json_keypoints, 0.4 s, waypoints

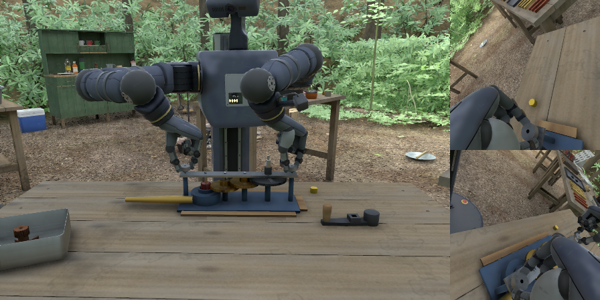R 518 -233 100, -1 0 -100, -34 94 0, 9, tips 15 30 124, 16 63 125, 7 45 63, -10 42 56, -22 41 51. L 571 18 101, 0 0 -100, 49 -87 0, 9, tips 16 -30 124, 15 -63 125, 7 -45 63, -10 -42 56, -22 -42 51. Base. Camera 1305 -274 360, -95 17 -27, 18 98 -1
{"right": {"points": [519.2, -233.4, 220.2, 523.5, -247.1, 100.1, 513.5, -219.7, 100.2], "thumb": [15.1, 29.7, 124.1], "index": [15.8, 62.9, 124.9], "middle": [6.5, 44.9, 63.5], "ring": [-10.0, 42.1, 56.0], "little": [-21.8, 40.9, 51.4]}, "left": {"points": [571.8, 17.9, 220.8, 578.5, 5.6, 100.8, 564.4, 30.7, 100.9], "thumb": [15.5, -30.0, 124.2], "index": [15.5, -63.1, 125.3], "middle": [6.5, -44.8, 63.0], "ring": [-10.1, -42.3, 56.2], "little": [-21.8, -41.6, 51.0]}, "base": [0.0, 0.0, 0.000]}

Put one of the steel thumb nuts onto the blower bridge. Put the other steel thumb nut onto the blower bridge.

{"right": {"points": [518.9, -233.0, 216.2, 521.9, -242.8, 96.2, 515.1, -224.0, 96.1], "thumb": [16.5, 45.6, 119.2], "index": [17.9, 48.3, 120.2], "middle": [6.5, 44.9, 63.4], "ring": [-10.1, 41.9, 55.9], "little": [-21.2, 40.3, 52.0]}, "left": {"points": [571.7, 17.9, 216.8, 576.3, 9.4, 96.8, 566.5, 26.9, 96.8], "thumb": [17.0, -46.6, 119.2], "index": [18.3, -46.8, 119.6], "middle": [6.5, -44.8, 62.9], "ring": [-9.6, -41.1, 57.5], "little": [-21.3, -41.2, 51.3]}, "base": [0.2, 0.0, 0.000]}
